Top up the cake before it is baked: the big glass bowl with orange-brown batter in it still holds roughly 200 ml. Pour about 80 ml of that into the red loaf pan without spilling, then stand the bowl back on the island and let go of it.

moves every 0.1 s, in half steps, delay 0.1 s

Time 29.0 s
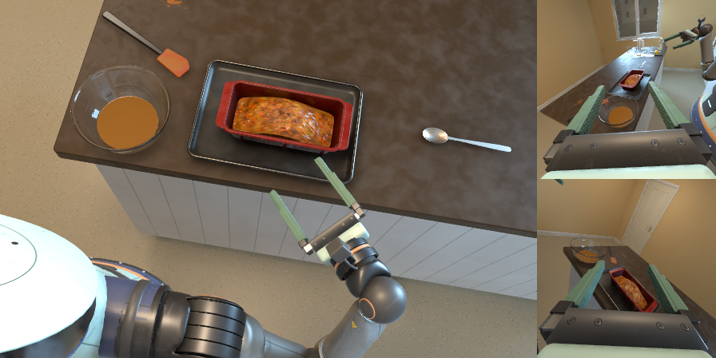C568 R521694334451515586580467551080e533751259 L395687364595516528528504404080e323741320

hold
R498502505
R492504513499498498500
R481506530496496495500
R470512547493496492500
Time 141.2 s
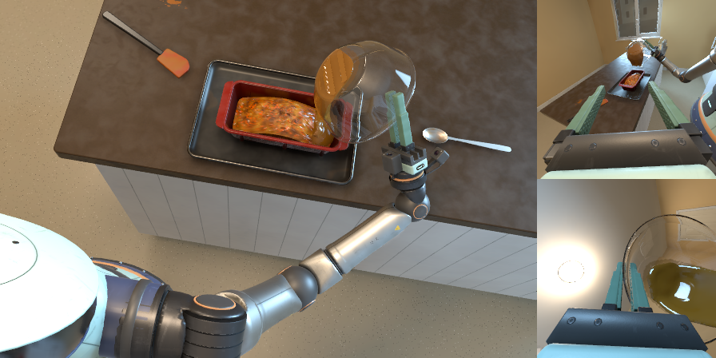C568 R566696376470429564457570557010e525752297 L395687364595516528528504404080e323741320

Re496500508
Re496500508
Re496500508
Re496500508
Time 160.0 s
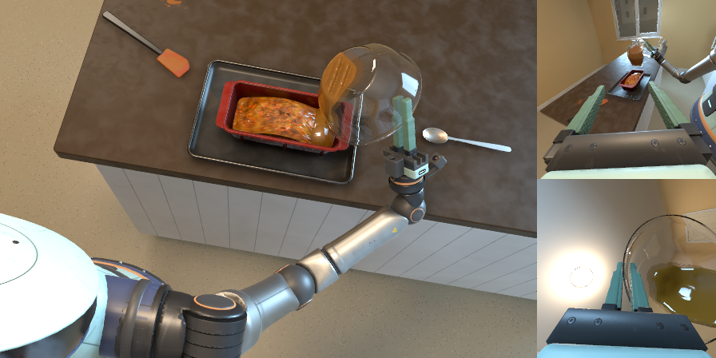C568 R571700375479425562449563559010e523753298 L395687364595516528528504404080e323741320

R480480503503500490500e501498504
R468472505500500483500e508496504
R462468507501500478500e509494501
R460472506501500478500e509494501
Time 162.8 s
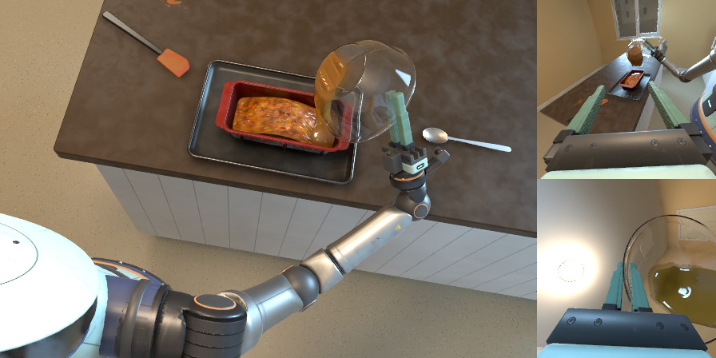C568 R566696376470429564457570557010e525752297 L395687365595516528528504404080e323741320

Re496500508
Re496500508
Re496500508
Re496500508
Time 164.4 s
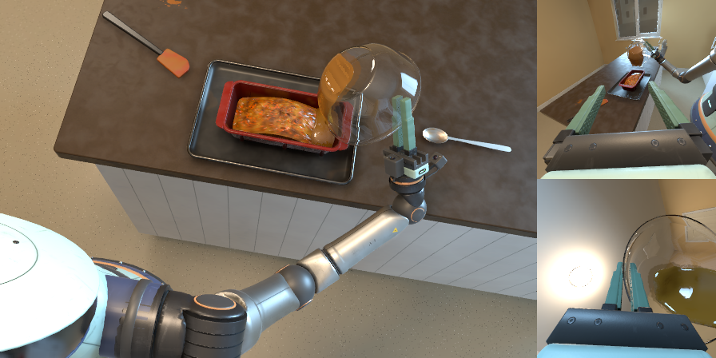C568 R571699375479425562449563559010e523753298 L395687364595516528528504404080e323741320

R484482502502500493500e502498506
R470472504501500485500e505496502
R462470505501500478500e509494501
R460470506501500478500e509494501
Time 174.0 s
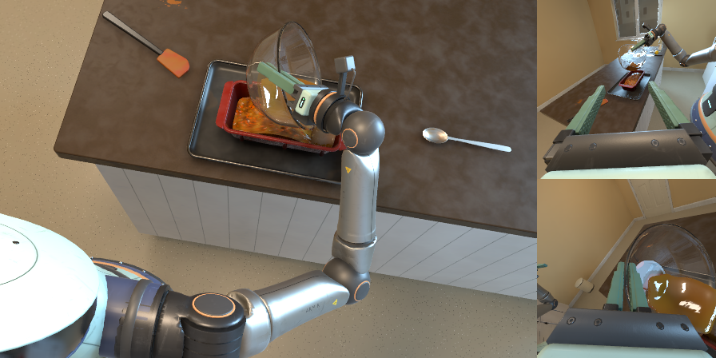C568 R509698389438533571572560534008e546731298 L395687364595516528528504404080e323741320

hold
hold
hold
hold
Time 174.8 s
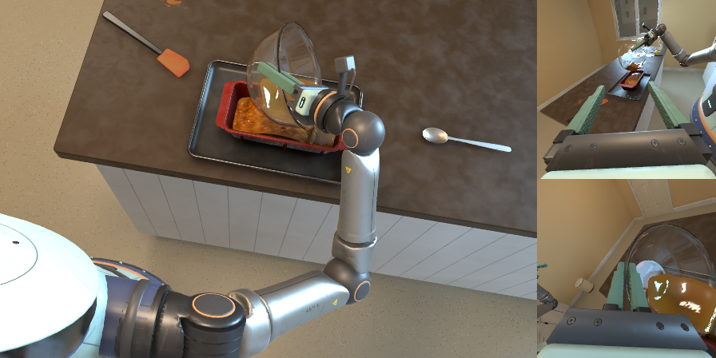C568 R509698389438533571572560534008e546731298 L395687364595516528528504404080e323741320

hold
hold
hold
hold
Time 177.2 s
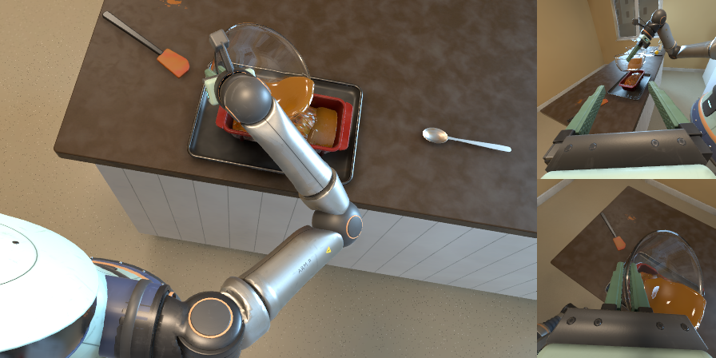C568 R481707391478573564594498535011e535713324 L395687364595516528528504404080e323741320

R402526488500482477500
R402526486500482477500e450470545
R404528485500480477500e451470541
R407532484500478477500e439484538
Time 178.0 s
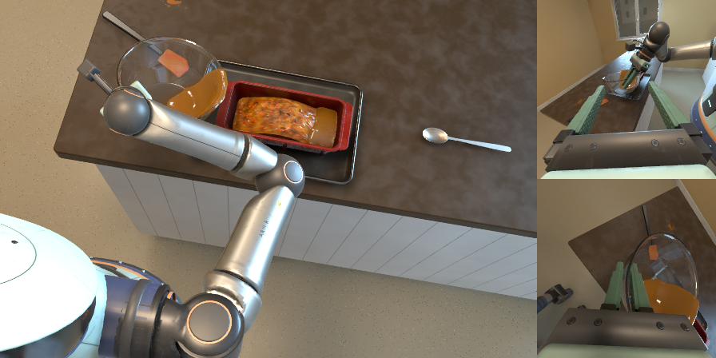C568 R439723386481579558574472562012e510710340 L395687364595516528528504404080e323741320

R437546478506470481500e465506510
R448546478507470483500
R461546480507470485500
R471546478508468487500
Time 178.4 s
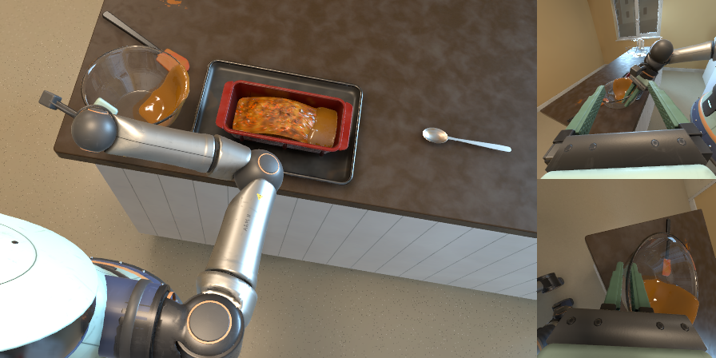C568 R425735382477580555554463576012e505713341 L395687364595516528528504404080e323741320

R486540479507470489500
R496534482506474492500
R504526488506480494500
R507520491507484495500
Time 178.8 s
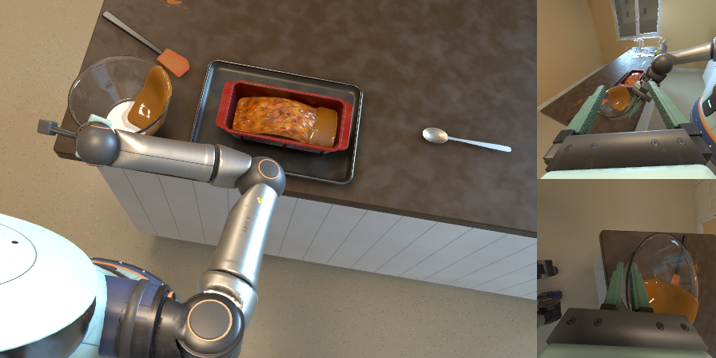C568 R422745378469580550534460585012e509717339 L395687364595516528528504404080e323741320

R507510495505488496500
R505502496505494496500
R504498499505498496500
hold
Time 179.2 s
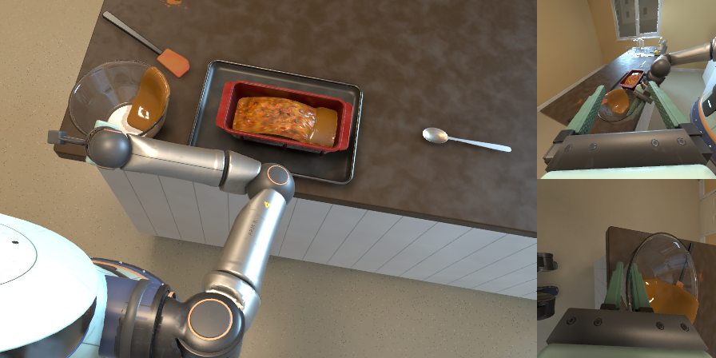C568 R423748377465581548527459587012e512718337 L395687365595516528528504404080e323741320

R502494499508500497500
hold
hold
R500496500
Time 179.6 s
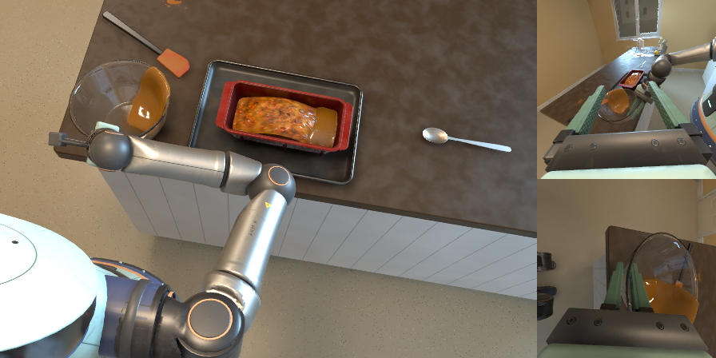C568 R423748377465580549527459587012e512718337 L395687364595516528528504404080e323741320

R501496502505502496500
hold
R502494499
hold
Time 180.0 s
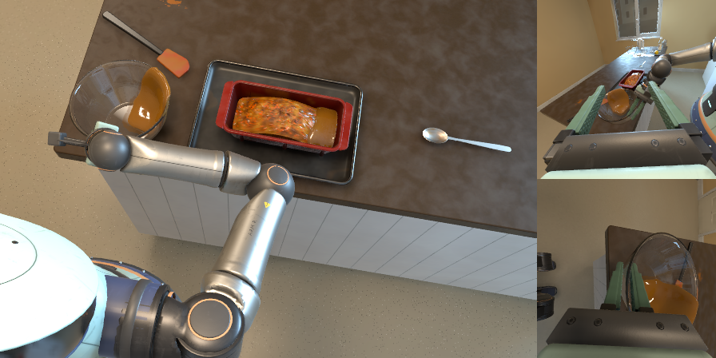C568 R423748377466580549528459587012e512718337 L395687364595516528528504404080e323741320

hold
hold
hold
hold
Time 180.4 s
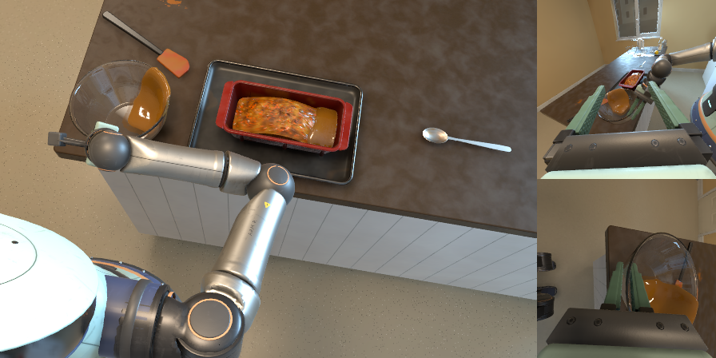C568 R423748377466580549527459587012e512718337 L395687364595516528528504404080e323741320

hold
hold
hold
R500498500508500499500
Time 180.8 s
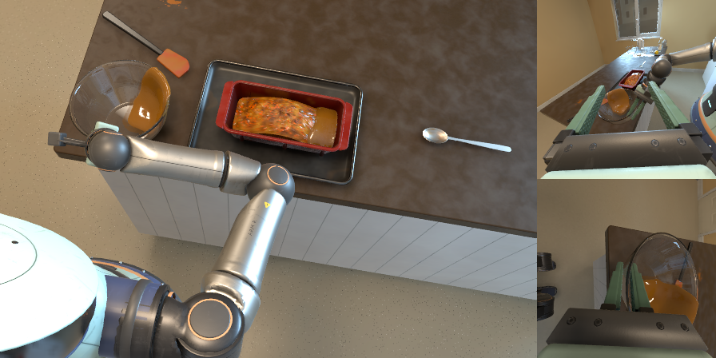C568 R423748377466580549527459587012e512718337 L395687364595516528528504404080e323741320

R499504503511500500500
R497512503513500502500
R495516504514500504500
R495520504512500504500
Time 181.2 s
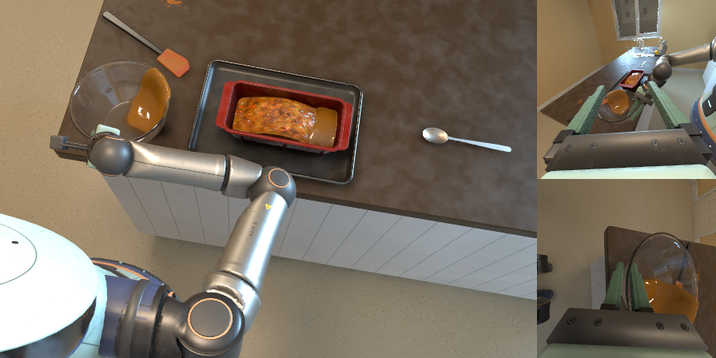C568 R422751378464577553529455585012e513721335 L395687364595516528528504404080e323741320

R498518505511500502500
R499512503511500500500
R500508500
R502504499
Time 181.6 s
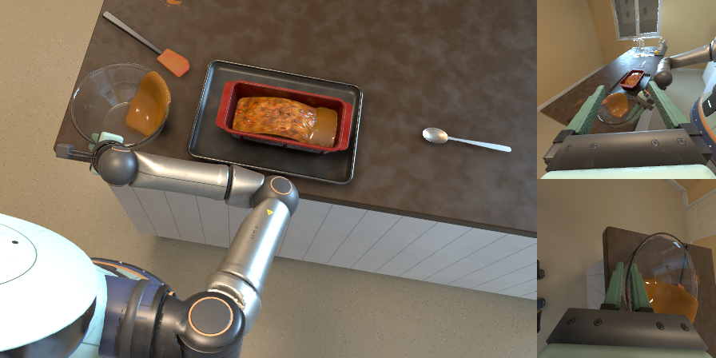C568 R422755378461573556530452583012e514725333 L395687365595516528528504404080e323741320

R503502501
hold
hold
hold
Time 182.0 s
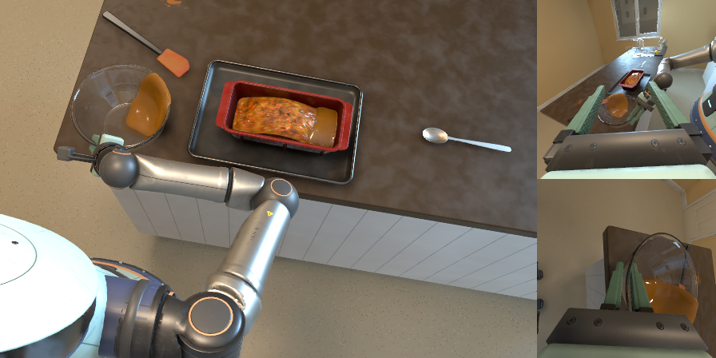C568 R422756378461573556530452582012e514725333 L395687364595516528528504404080e323741320

R500502500500500500533
hold
hold
hold
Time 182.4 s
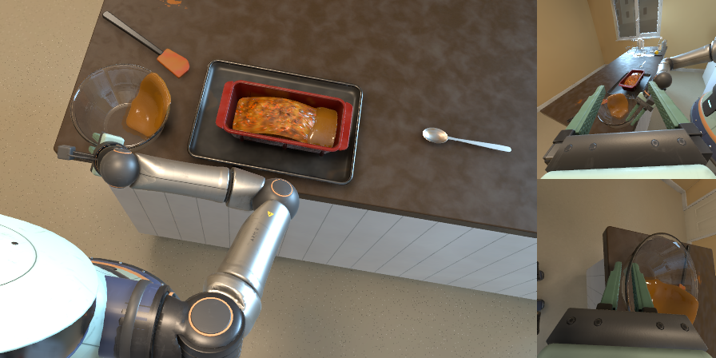C568 R422756379461573556530452583027e514725333 L395687364595516528528504404080e323741320

R500502500500500500500
hold
R504498499
R506492494
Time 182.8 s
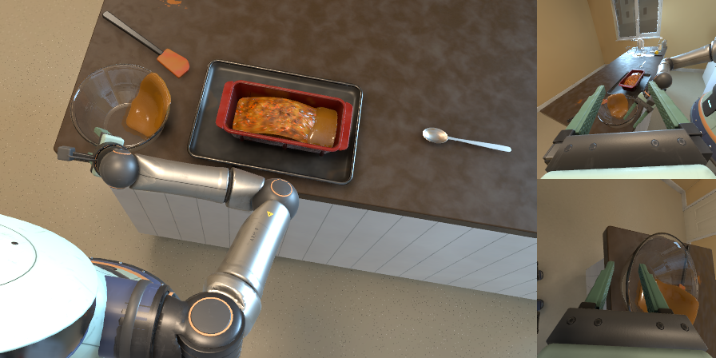C568 R422756379461573556530452583045e515725333 L395687364595516528528504404080e323741320

R510482486
R515470478
R522460471
R527448463
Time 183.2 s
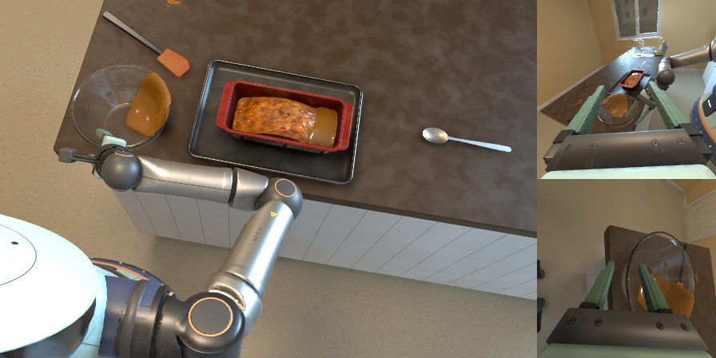C568 R424751375460572556530452583045e518723333 L395687364595516528528504404080e323741320

R528440460
R530436460
R527438463499500498535
R524448470
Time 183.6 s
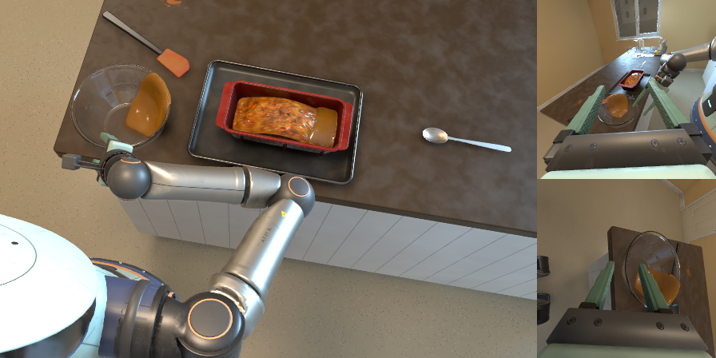C568 R430738366460572556530452583045e522716333 L395687364595516528528504404080e323741320

R516460479
R510472486
R506484492
hold
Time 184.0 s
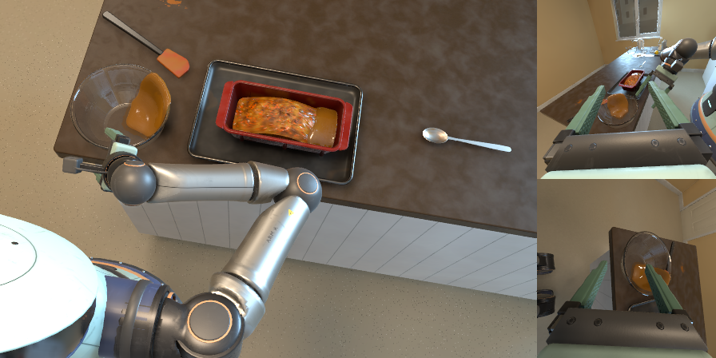C568 R433730362461573556530452583079e523712334 L395687364595516528528504404080e323741320

hold
hold
hold
hold
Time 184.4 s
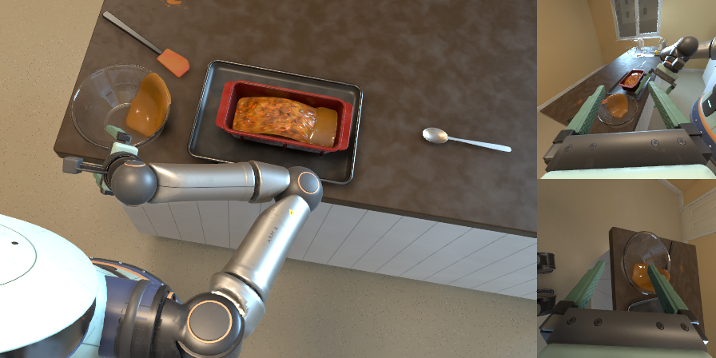C568 R434730362461573556530453583080e523712334 L395687364595516528528504404080e323741320

R499502503
R499504503
hold
hold
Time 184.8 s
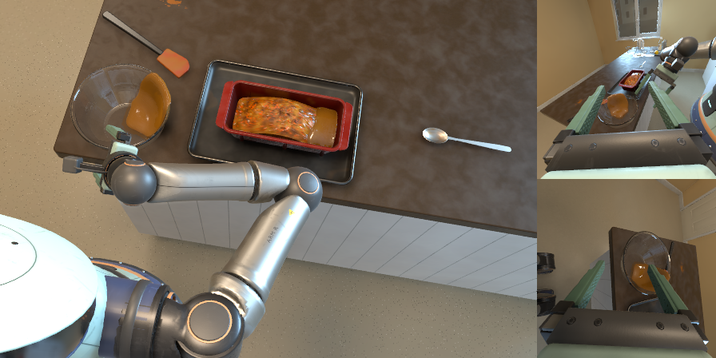C568 R433730362461573556530453583080e523713334 L395687364595516528528504404080e323741320

hold
hold
hold
hold
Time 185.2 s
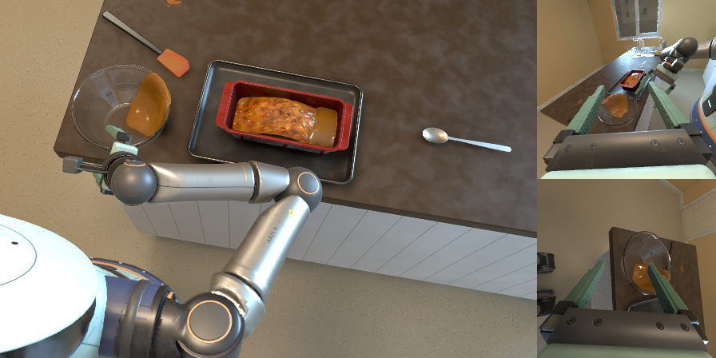C568 R433730362461573556530453583080e523713334 L395687364595516528528504404080e323741320

hold
hold
hold
hold
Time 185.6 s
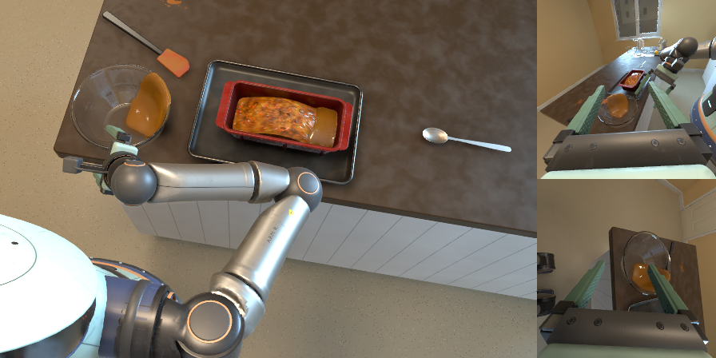C568 R433730362461573556530453583080e523712334 L395687364595516528528504404080e323741320

hold
hold
hold
hold
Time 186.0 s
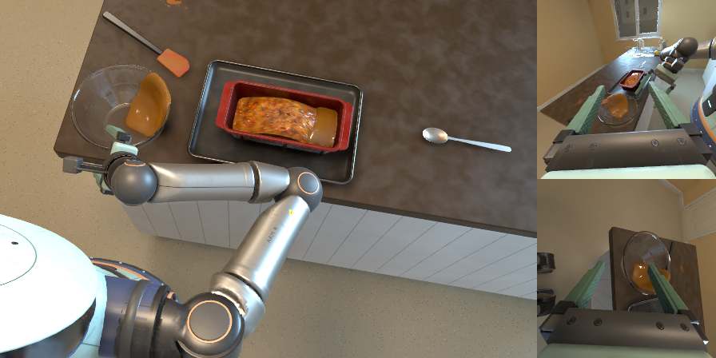C568 R433730362461573556530453583080e523712334 L395687364595516528528504404080e323741320

hold
hold
hold
hold
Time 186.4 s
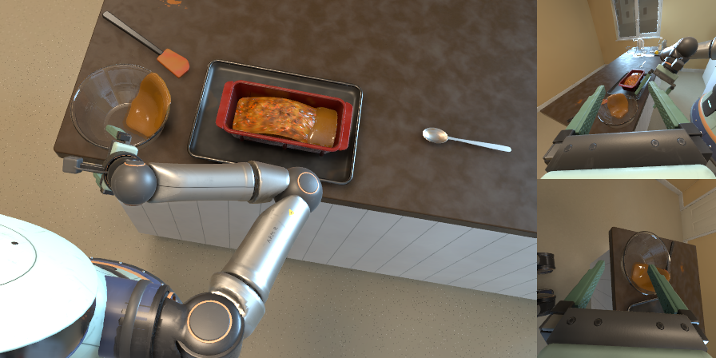C568 R433730362461573556530453583080e523712334 L395687364595516528528504404080e323741320

done
